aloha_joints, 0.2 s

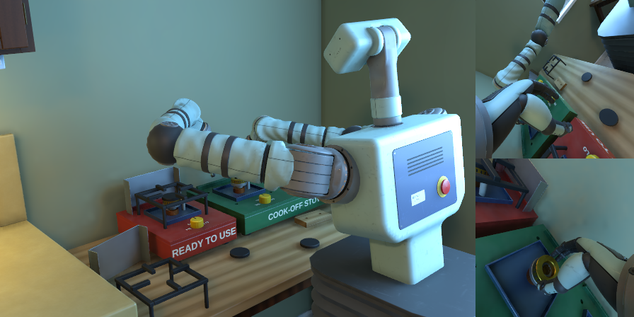R joints 76 28 -43 54 69 -73 41, 711 -109 140, 2 3 -100, 97 26 2, 51, tips 14 8 105, 20 72 105, 5 72 105. L joints 96 60 -77 87 153 -78 -36, 516 112 253, -1 -3 -100, 13 99 -3, 50, tips 13 -8 104, 20 -71 105, 6 -71 106. Torso joints 227. Base. Camera -661 1021 724, 74 -61 -28, -64 -76 -4
[1.672, 1.054, -1.339, 1.524, 2.677, -1.355, -0.621, 0.62, 0.013, -0.008, 0.104, 0.020, -0.071, 0.105, 0.006, -0.071, 0.106, 1.319, 0.482, -0.742, 0.950, 1.199, -1.266, 0.710, 0.64, 0.014, 0.008, 0.105, 0.020, 0.072, 0.105, 0.005, 0.072, 0.105, 0.227, 0.000, 0.000, 0.000]

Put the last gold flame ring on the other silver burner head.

[1.673, 1.054, -1.339, 1.526, 2.676, -1.354, -0.620, 0.62, 0.013, -0.008, 0.105, 0.020, -0.071, 0.105, 0.006, -0.071, 0.105, 1.309, 0.525, -0.727, 1.057, 1.243, -1.338, 0.739, 0.75, 0.014, 0.001, 0.105, 0.020, 0.078, 0.105, 0.005, 0.077, 0.105, 0.227, 0.000, 0.000, 0.000]
